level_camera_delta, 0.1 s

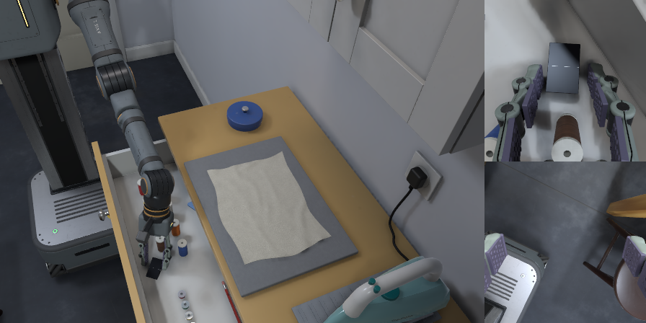R -655 919 618, 30 93 -22, -68 4 -74, 106. L -198 1018 575, -8 92 -39, -98 0 20, 44. Camera 1739, 2 74 68, 100 -3 0

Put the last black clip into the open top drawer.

R500500500 L500500500500500500500
